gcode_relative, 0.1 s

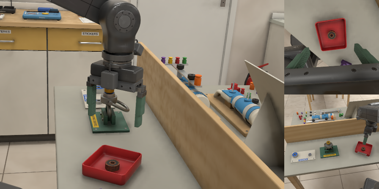R 253 -315 142, 0 0 -100, -4 -100 0, 110. Camera -522 -662 493, 89 32 -33, 36 -93 7

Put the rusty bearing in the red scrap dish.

M2
